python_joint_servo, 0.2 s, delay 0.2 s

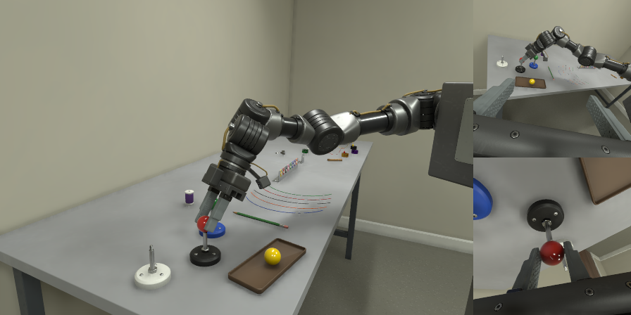R joints 77 7 -28 34 -64 -55 69, 812 -172 935, 51 12 -85, -17 99 4, 35. L joints 91 57 -55 86 -64 47 -105, 571 274 1206, 16 -94 -30, -97 -21 12, 110. Torso joints 662. Camera 991 413 1225, -38 -89 -24, -92 39 1
right.servo_j([1.352, 0.114, -0.487, 0.591, -1.115, -0.965, 1.205])
right.gripper.move(0.035)
left.servo_j([1.595, 0.999, -0.967, 1.495, -1.115, 0.820, -1.838])
left.gripper.move(0.110)
torso.move(0.662)

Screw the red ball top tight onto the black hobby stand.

right.servo_j([1.296, 0.081, -0.295, 0.636, -1.046, -1.131, 1.776])
right.gripper.move(0.032)
left.servo_j([1.597, 0.998, -0.966, 1.495, -1.116, 0.820, -1.836])
